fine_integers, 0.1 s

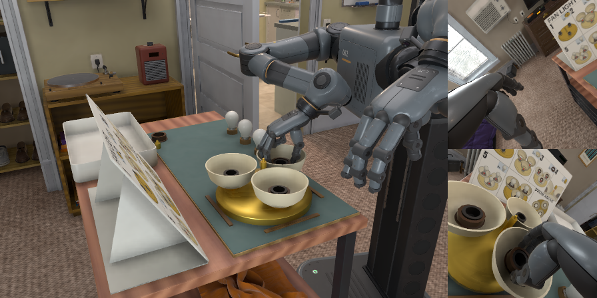R 379 151 80, 5 1 -100, 99 -10 5, 44, tips 16 17 124, 26 77 124, 6 77 124, -14 43 56. L 352 572 277, 0 0 -100, -94 -35 1, 96, tips 17 13 122, 29 -106 123, 6 -107 125, -18 -107 121. Camera 630 1012 518, -11 -90 -41, -99 13 -3
37890,15098,8035,23062,20954,621,4366,1595,1680,12353,2632,7731,12450,560,7660,12447,-1356,4273,5605,35184,57165,27672,25797,-17835,-31,9600,1694,1266,12196,2906,-10600,12348,560,-10693,12458,-1799,-10698,12101

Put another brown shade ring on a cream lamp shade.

37800,15090,8219,25802,17252,464,2889,1800,3728,11960,2542,6645,12268,560,6799,12233,-1345,4277,5597,35135,57166,27704,25797,-17838,-19,9600,1694,1266,12196,2906,-10600,12348,560,-10693,12458,-1799,-10699,12101
